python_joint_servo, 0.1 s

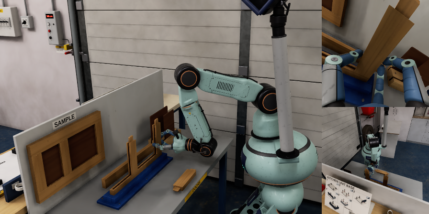R joints -16 58 136 -148 106 -80, 469 20 110, 97 -25 -6, -25 -97 -1, 40, tips 0 -41 146, 13 19 141, -6 19 138. Torso joints 272. Base. Camera 135 1544 839, 19 -92 -33, -98 -19 -4
arm.servo_j([-0.287, 1.004, 2.375, -2.580, 1.853, -1.398])
arm.gripper.move(0.040)
arm.move_thumb(0.000, -0.041, 0.146)
arm.move_index(0.013, 0.019, 0.141)
arm.move_middle(-0.006, 0.019, 0.138)
torso.move(0.272)
base.move(0.000, 0.000, 0.000)

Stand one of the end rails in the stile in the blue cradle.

arm.servo_j([-0.287, 1.002, 2.377, -2.580, 1.852, -1.400])
arm.gripper.move(0.071)
arm.move_thumb(0.000, -0.047, 0.146)
arm.move_index(0.035, 0.022, 0.146)
arm.move_middle(-0.033, 0.024, 0.146)
